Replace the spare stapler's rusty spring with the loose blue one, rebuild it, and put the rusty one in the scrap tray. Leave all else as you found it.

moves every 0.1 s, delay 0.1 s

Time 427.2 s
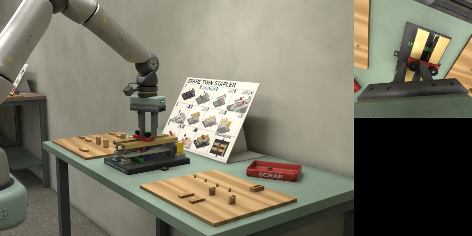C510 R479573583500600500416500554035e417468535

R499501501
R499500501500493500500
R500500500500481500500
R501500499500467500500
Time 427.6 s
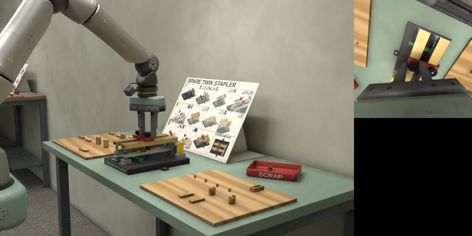C510 R478574583500600500409500542033e418468534

R500500500500452500500
R499500500499444500500
R500500500499441500500
R501500500500441500500
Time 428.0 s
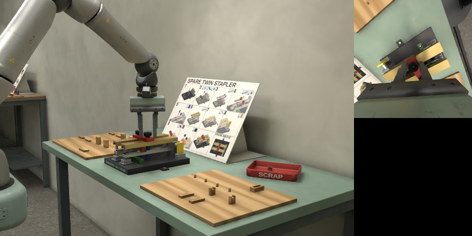C510 R478574583501600499407500464033e422467531

R500499500500442500500e513500486
R500500500500441500500
R500500500500441501500
R500500500500442501500
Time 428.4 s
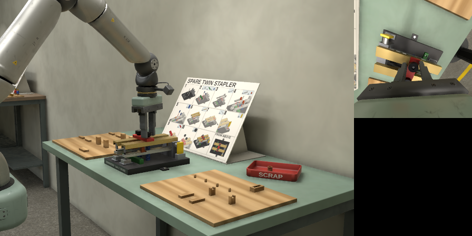C510 R479574583501600500460500409033e426467526

R500500500500442500500
R500501500500441500500
R500501500499441500500
R500500500500441500500
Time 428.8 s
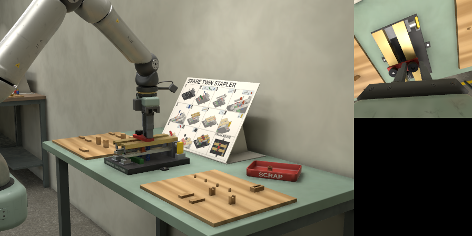C510 R479574583501600500555500417033e432469521

R499500500500441500500
R500500500500441500500e515505487
R500500500500441500500
R501500499500442500500
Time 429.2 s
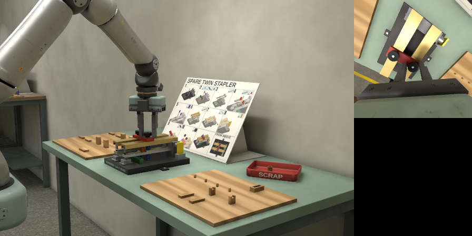C510 R478574583500600500598500481033e436470516

R500500500499442500500
R500500500499441500500
R500500500500441500500e516510486
R500500500500441500500
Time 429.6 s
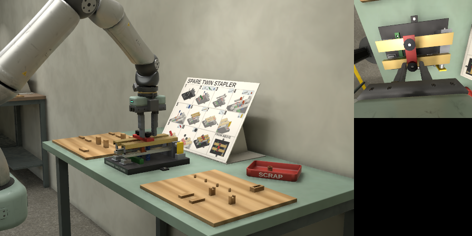C510 R478573583500600500576500564033e442473512

R500501500500441500500
R499500500500441500500
R500500500500441500500
R500500500500448500500
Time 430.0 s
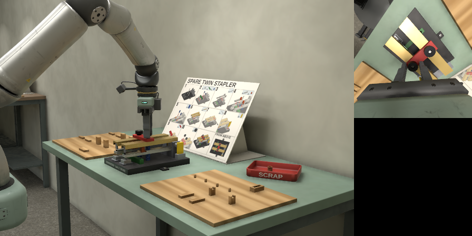C510 R478573583500600500486500599033e450479505

R500501500500460500500e513513491
R500501500500475500466
R500500500500489500500
hold
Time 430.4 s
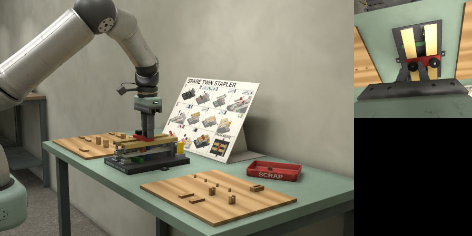C510 R478574583500600500448500585025e454482502

hold
R500499500500508500500
R500499500500519500500
R500500500500534500500
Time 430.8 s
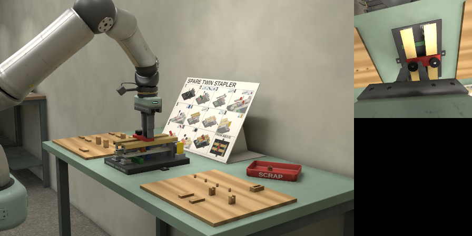C510 R478574583500600500459500591025e453482503

R500500500500548500500
R500500500500556500500
R500500500500558500500
R500500500500559500500
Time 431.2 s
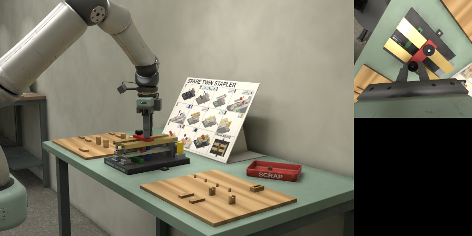C510 R478574583500600500526500597025e448477506

R500500501500559500500e487490511
R500500501500559500500
R500500501500559500500
R501500501500559500500
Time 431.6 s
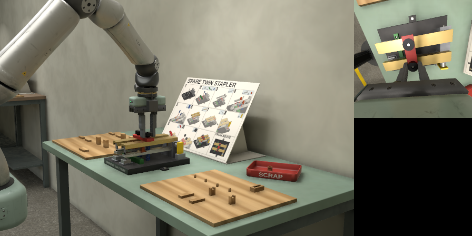C510 R478574582500600500592500540025e442473511

R501500501500559499500
R501500501500559499500
R501500501500558500500
R501500501500558500500e489497510
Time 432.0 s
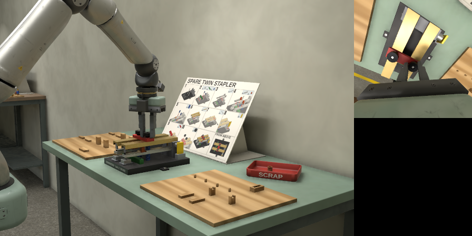C510 R478574583500600500583500444024e434469519

R501500500500559499500
R502500500500559499500
R502500500500559499500
R502500500500559499500
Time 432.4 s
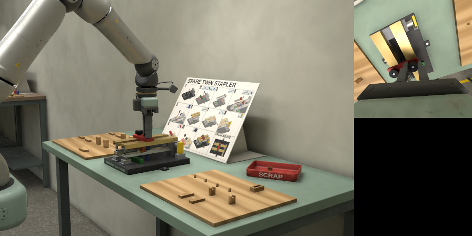C510 R478574583500600500519500402024e430468522

R501500500500559500500
R501500500500559500500
R501500500500559499500e492499509
R501500500500559499500
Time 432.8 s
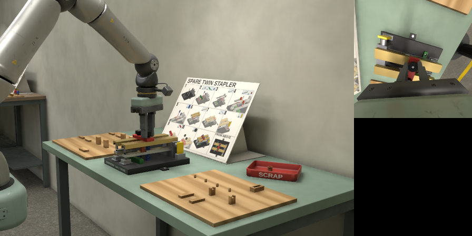C510 R478574583500600500435500424024e425467527

R501500500500558500500
R501500500500559500500
R501500500500559500500
R501500500500552500500
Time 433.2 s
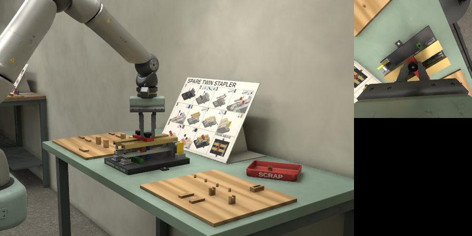C510 R478574583500600500401500515024e420467533

R501499500500540500500
R501499500500526500500
hold
R501499500500502500500
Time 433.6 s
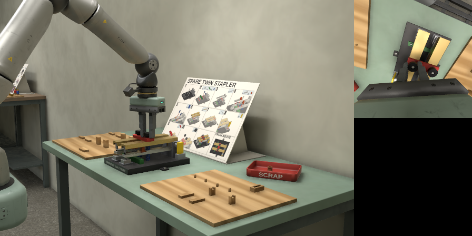C510 R478574583500600500415500553024e418468535

hold
hold
R501499500500499500510
hold
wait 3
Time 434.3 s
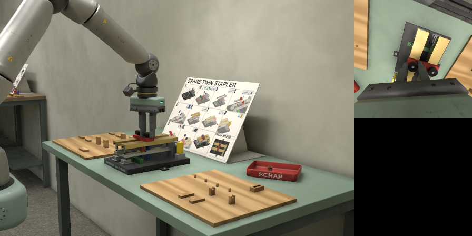C510 R478574583500600500416500554034e418468535

hold
R500501500499493500500
R500501500499481500500
R500501500500467500500
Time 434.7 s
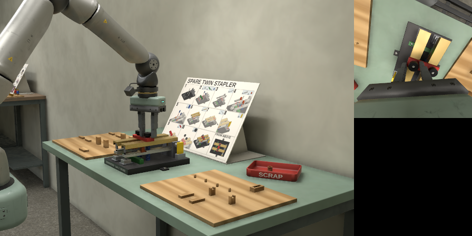C510 R478574583500600499411500546034e418468535

R500500499500453500500
R500500500500444500500
R500500500500441500500
R500500500500441500500e512500486
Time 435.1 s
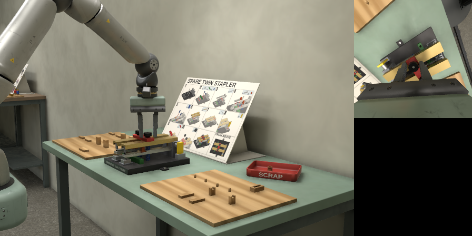C510 R478574583501600499407500464034e422467531

R500499500500441500500
R500499500500441500500
R499500500500441501500
R500501500499441501500
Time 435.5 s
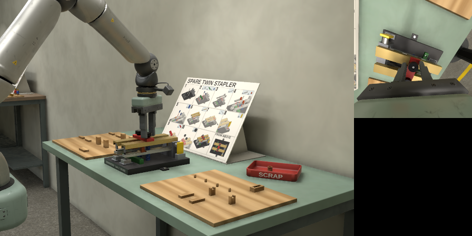C510 R478574583501600500459500409034e426467526

R501500500500441500500
R500500500500442500500
R500500500500442500500e514503487
R500501500500441500500
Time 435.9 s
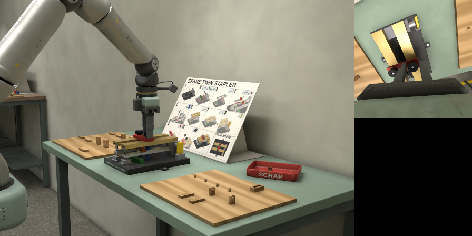C510 R478574583501600500546500411034e430468522

R500500499500441500500
R499500500500441500500
R500500501499441500500
R500500500499441500500
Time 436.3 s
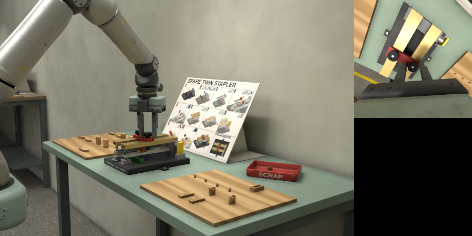C510 R478574583500600500600500492034e438471515

R500500500500441500500
R500501499500441500500e517510485
R500500500500442500500
R500500500500442500500
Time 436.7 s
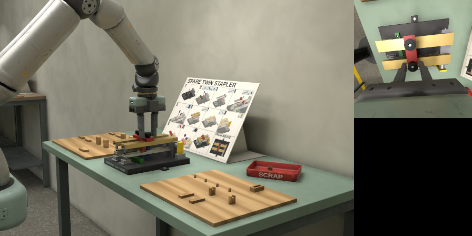C510 R478574583500600500576500565034e442473511

R500500501500441500500
R500501500500441500500
R500500500500441500500
R500500500500448500500
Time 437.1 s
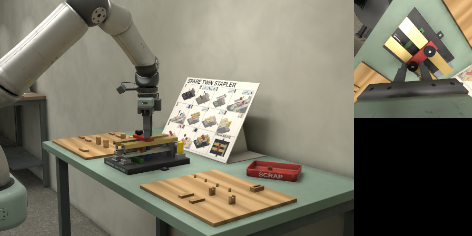C510 R478574583500600500497500600034e449478506

R500500500500460500500
R500500500500475500466e509509494
R500500500500489500500
hold
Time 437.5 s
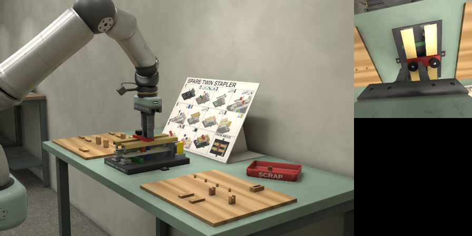C510 R478574583500600500448500585025e454482502

hold
R500501500500508500500
R500501500500519500500
R500501500500533500500
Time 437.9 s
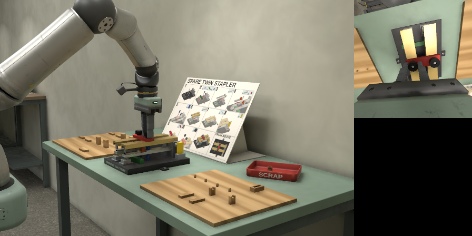C510 R478574583500600500454500589025e454482502

R500501500500548500500
R500501500500557500500
R500501500500559500500
R500501500500559500500
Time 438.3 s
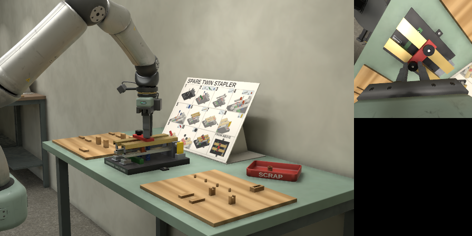C510 R478574583500600500537500593025e446476508

R500501501500558500500e487491511
R501501501500559500500
R501501501500559500500
R501501501500559500500
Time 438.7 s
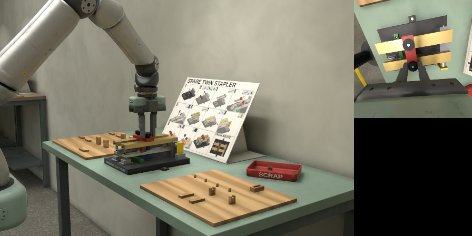C510 R478574583500600500592500540025e442473511

R501501501500559500500
R501501501500559500500
R501501501500558500500
R502501501500558500500e490497511
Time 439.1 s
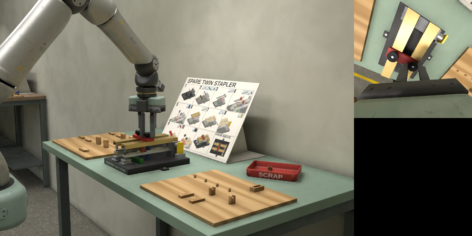C510 R478574583500600500583500444025e434469518

R502501501500559499500
R502501501500559499500
R502501501500559499500
R502501501500559499500
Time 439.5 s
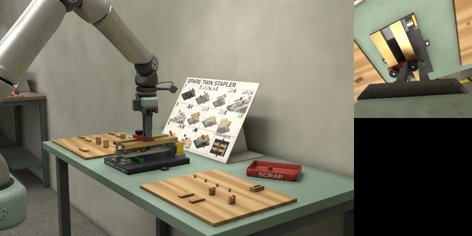C510 R478574583500600500508500400025e429468523

R502501500500559500500
R502501500500559500500e492500510
R502501500500559499500
R502501500500559499500
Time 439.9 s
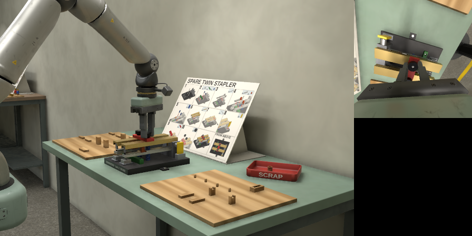C510 R478574583500600500427500432025e424467528

R502501500500558499500
R502501499500559500500
R502501499500559500500
R501501499499552500500
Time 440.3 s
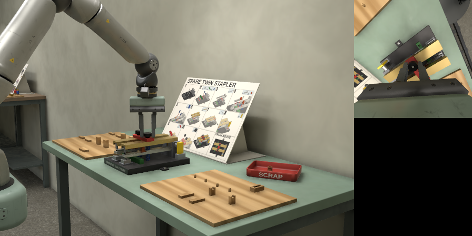C510 R478574583500600500400500504025e421467532

R501501499499540500500
R501501499500526500500
hold
R501501499499502500500
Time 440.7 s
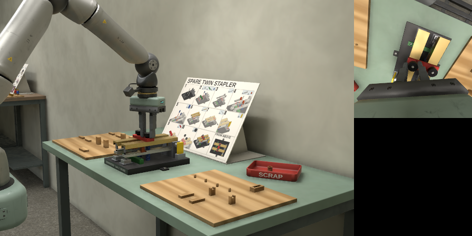C510 R478574583500600500416500554025e417468536

hold
hold
R501501499500499499510
R501501500500499499508
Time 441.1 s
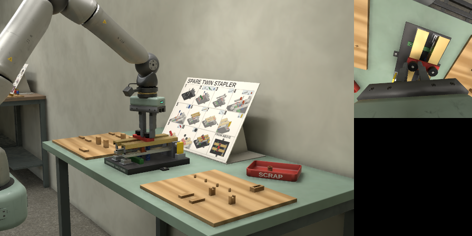C510 R478574583500600500416500554025e417468536

hold
hold
R499500500500493500500e504500496
R500500499500481500500
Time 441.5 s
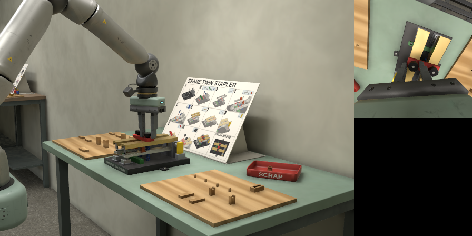C510 R478574583501600500415501552033e417468536

R500500499500467500500
R500500500499452500500
R500500500499444500500
R500500500500442501500
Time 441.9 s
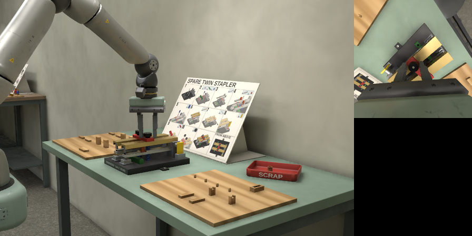C510 R478574583501600499401501486033e421468532

R500500500500442501500
R500500500500441500500
R500500500500441500500
R500499500500442500500e513501487
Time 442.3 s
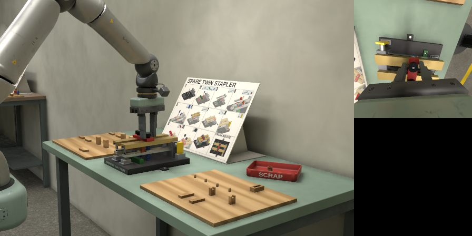C510 R478574583501600500449500414033e425468527

R500500500500441500500
R500500500500441500500
R500500501499442500500
R500500500499442500500
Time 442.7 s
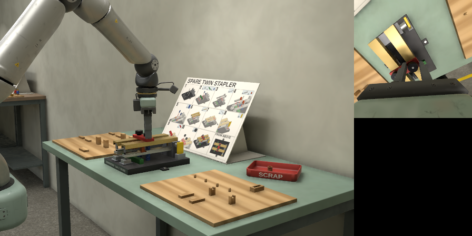C510 R478574583501600500524500403033e429468523

R500501500500441501500
R500501500500441501500
R500500500500448500500e513504488
R499500500500460500500
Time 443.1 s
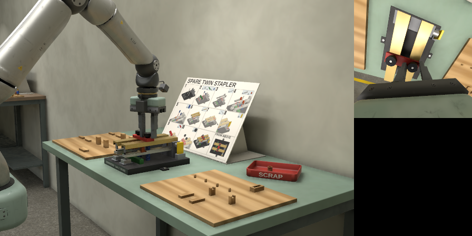C510 R479574583500600500590500457033e435470518

R500500500500475500466
hold
R501500500500498500500
hold
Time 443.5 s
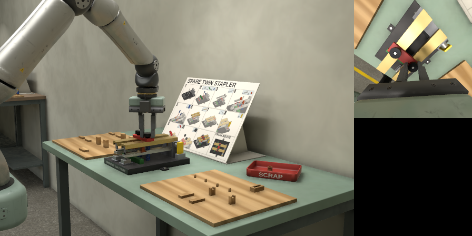C510 R478574583500600500599500487024e438471515

R501500500500507499500
R501500500500519500500
R501500500500534500500
R501500500500548499500
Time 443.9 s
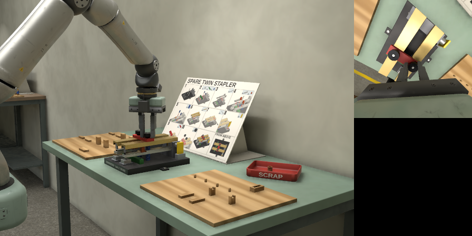C510 R478574583500600500595500469024e437470516

R501500500500557499500
R501500500500559499500
R501500500500559499500
R501500500500559499500e490498509
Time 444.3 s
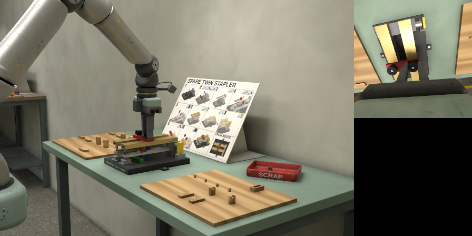C510 R478574583500600500529500404024e430468523

R501500500500559500500
R501500500500559500500
R501500500500559500500
R501500500500559499500
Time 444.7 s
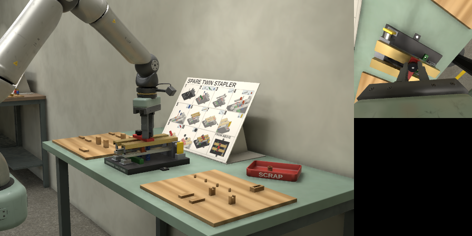C510 R478574583500600500444500417024e426468527

R501500501500550499500
R501500501500535500500
R500500500500484500500
hold
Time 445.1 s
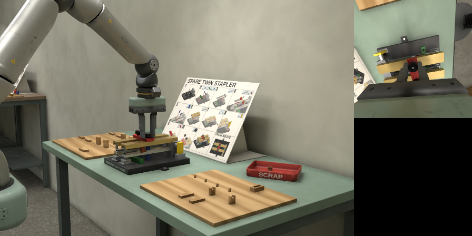C510 R478574583500600500419500441024e424467529

hold
hold
hold
R500500500500498500512
hold
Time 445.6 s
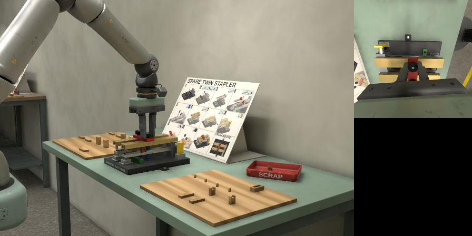C510 R478574583500600500425500434027e424467529

hold
hold
R500496500
R500490500
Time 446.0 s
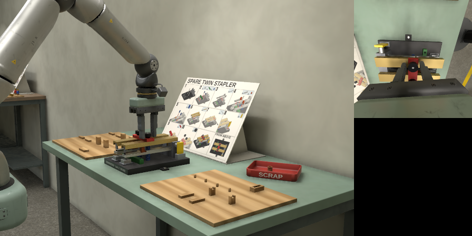C510 R478574583500600500426500433036e424467528

R500481500
R499472499
R496468496500500500540
R492470492500500500540
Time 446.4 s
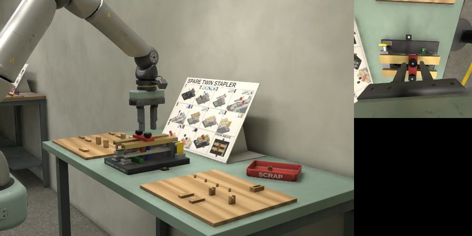C510 R478564582501600500426500433036e420464525

R485476485500500501540
R477481478500500501511
R471485471
R468488468
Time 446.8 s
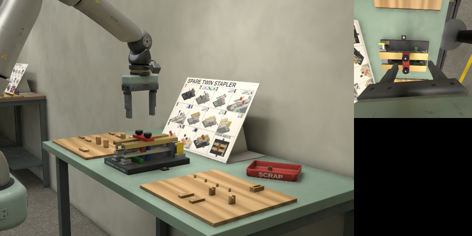C510 R470555574500600500426500433080e410456515

R469490469
R471492472
R477494477
R484495484
